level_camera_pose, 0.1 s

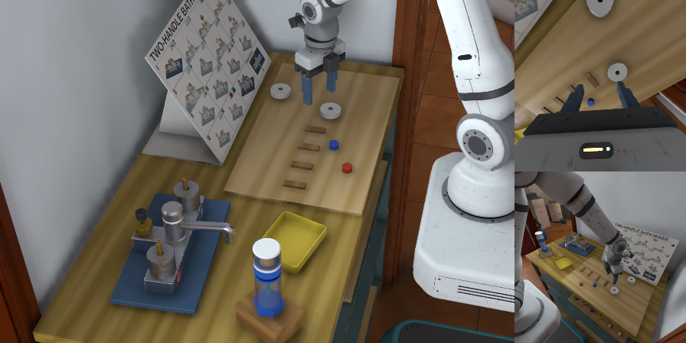R 100 1132 1579, -1 100 0, 75 1 66, 62. Camera 1230, -2 65 76, 100 3 0
R525783645499600500575501566062

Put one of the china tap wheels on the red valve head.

R531790651500600500575500566062
